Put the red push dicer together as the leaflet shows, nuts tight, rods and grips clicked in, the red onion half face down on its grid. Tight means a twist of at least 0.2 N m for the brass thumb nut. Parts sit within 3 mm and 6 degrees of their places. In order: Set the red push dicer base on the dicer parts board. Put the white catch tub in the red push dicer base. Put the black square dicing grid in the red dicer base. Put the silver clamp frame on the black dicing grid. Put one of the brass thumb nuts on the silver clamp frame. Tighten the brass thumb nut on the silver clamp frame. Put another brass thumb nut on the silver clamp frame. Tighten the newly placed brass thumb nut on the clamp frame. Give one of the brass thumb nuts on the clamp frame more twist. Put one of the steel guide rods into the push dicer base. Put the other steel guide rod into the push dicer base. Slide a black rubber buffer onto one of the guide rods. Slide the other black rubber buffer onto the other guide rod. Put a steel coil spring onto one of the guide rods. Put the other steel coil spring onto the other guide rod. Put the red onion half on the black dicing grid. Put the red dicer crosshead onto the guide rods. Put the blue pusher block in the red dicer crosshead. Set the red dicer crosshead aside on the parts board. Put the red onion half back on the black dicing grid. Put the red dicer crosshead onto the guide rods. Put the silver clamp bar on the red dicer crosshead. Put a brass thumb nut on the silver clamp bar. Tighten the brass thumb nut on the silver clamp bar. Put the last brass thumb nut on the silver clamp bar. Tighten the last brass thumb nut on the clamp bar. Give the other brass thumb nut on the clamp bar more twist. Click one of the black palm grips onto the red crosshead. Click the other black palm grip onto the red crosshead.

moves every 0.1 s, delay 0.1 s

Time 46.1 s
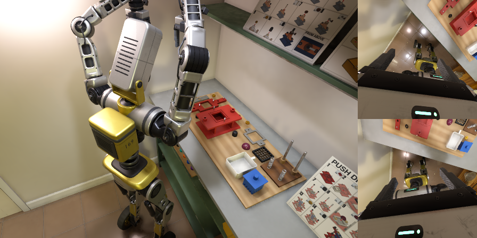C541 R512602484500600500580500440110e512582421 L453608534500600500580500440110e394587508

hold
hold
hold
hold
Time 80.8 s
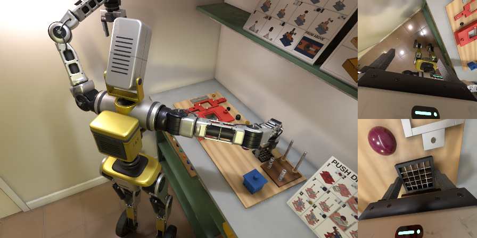C541 R619742452500600500592500540083e571658406 L425607533500600500593500463110e376587493

R500494500500500500490
R500482500500500500490
R495475505
R485477514
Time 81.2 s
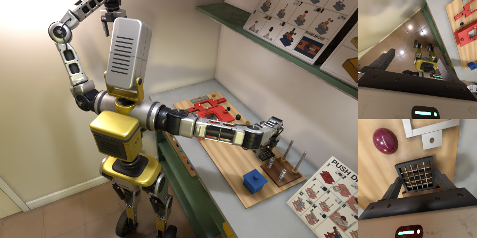C541 R618736453500600500592500540083e570657404 L426607533500600500593500463110e376587493

R474479523
R466478531
R460476536
R457476538
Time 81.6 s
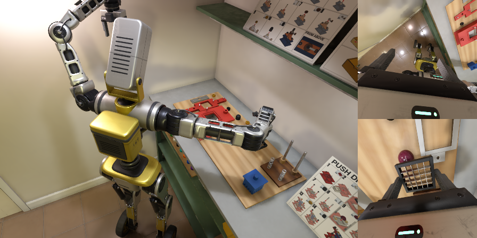C541 R604726465501600500592499540083e570656403 L426607533500600500593500463110e376587493

R456476539
R457476539e505497520 Le500500500
R456477539
R457476540
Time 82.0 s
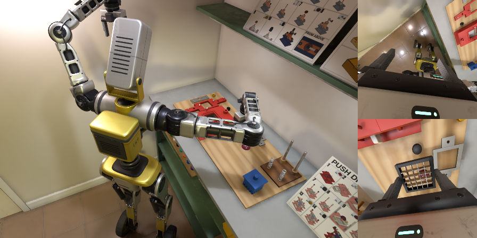C541 R586715482501600500592499540083e572655411 L426607533500600500593500463110e376587493

R456479539500501501500
R456480540
R455484540
R456489539500500500500
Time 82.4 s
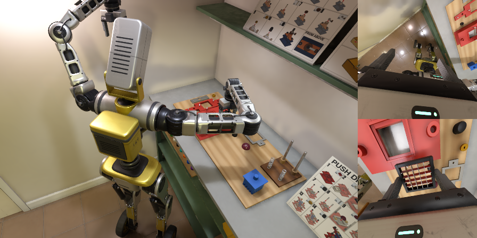C541 R566707499500600500592500539083e573654427 L426607533500600500593500463110e376587493

R462499534e497498539
R471512526e496500530
R482521516
R492524507
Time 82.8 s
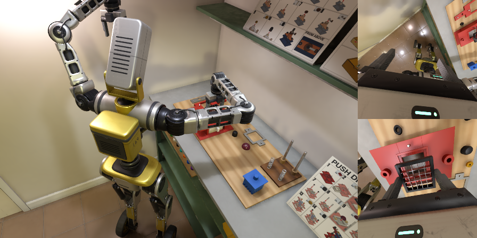C541 R553711511500600500592500539083e571655441 L425607533500600500593500463110e376587493

R499518501
R501509499
hold
hold
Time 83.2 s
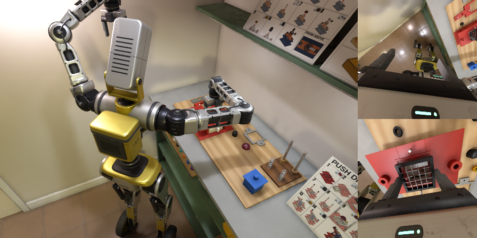C541 R553716511500600500592500539083e571656441 L426607533500600500593500463110e376587493

R499502500
R498506500
R499508500
R500508500
R500507500
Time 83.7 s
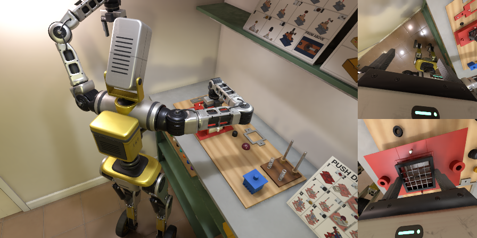C541 R553719511500600500592500539083e571658442 L426607533500600500593500463110e376587493

R500506500
R500505500
R500503500
R500501500
